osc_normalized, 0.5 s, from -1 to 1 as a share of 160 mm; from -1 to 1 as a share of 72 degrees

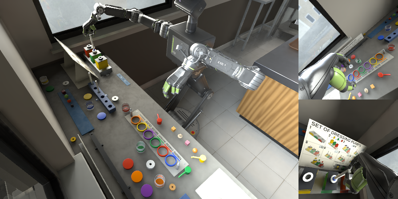R 519 -575 261, 5 5 -100, 96 -28 3, 1, tips 18 34 107, 18 56 108, 7 45 62, -10 43 56, -22 42 51. L 425 327 348, -1 0 -100, -100 0 1, 58, tips 15 -11 124, 24 -83 125, 7 -83 125, -10 -40 66, -22 -39 60. Base. Camera 872 785 962, -38 -57 -73, -83 55 1

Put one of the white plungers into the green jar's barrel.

[-0.003, 0.007, -0.048, -0.005, -0.001, 0.000, 0.99, 0.000, 0.000, 0.000, 0.000, 0.000, 0.000, 0.000, 0.000, 0.000, 0.000, 0.000, 0.000, 0.000, 0.000, 0.000, 0.000, 0.000, 0.000, 0.000, 0.000, 0.000, -0.20, 0.000, 0.000, 0.000, 0.000, 0.000, 0.000, 0.000, 0.000, 0.000, 0.000, 0.000, 0.000, 0.000, 0.000, 0.000, 0.000, 0.000, 0.000]
